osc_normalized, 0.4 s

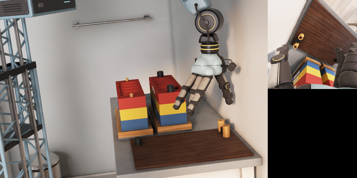R 802 -94 137, -3 -3 -100, -57 -82 4, 152, tips 0 -93 176, 30 123 158, 0 90 178, -30 125 157. Base. Camera 1041 -1423 537, -35 91 -24, 94 33 -9

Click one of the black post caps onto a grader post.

[0.011, -0.001, -0.288, -0.005, 0.002, -0.021, -1.00, 0.000, 0.000, 0.000, 0.000, 0.000, 0.000, 0.000, 0.000, 0.000, 0.000, 0.000, 0.000, 0.000, 0.000, 0.000]
